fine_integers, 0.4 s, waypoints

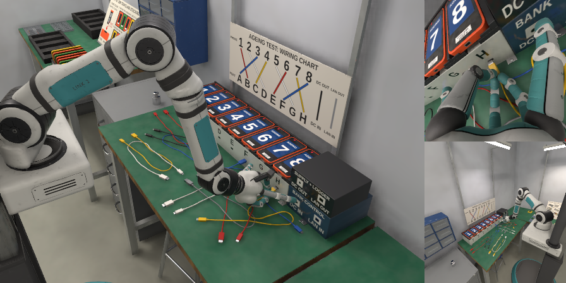R 657 -186 40, 80 7 -59, -59 -5 -81, 5, tips 0 -7 144, 97 -32 141, 8 9 146, -8 9 146, -101 -33 139. Base. Camera 53 -894 861, 41 71 -57, 86 -50 -1
65703,-18572,3961,-17117,15793,-7974,489,0,-724,14404,9662,-3163,14150,833,918,14625,-765,886,14567,-10131,-3293,13892,0,0,0

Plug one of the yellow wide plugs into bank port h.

65977,-18538,4076,-17093,15738,-8016,0,0,-705,14310,9734,-3165,14113,513,633,14383,-378,533,14296,-10427,-3400,13700,11,2,1
